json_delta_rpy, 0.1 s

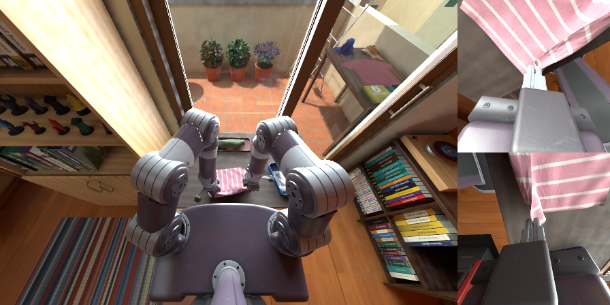R 299 -116 80, -1 0 -100, 99 16 -1, 2. L 275 88 79, 1 0 -100, -71 -71 -1, 2. Base. Head 0 57. Camera 12 0 892, 54 0 -84, 0 -100 0

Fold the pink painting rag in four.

{"right": {"position": {"x": -8.0, "y": -1.1, "z": -4.9}, "grip": 0.03}, "left": {"position": {"x": -7.6, "y": -1.5, "z": -5.0}, "grip": 0.03}}
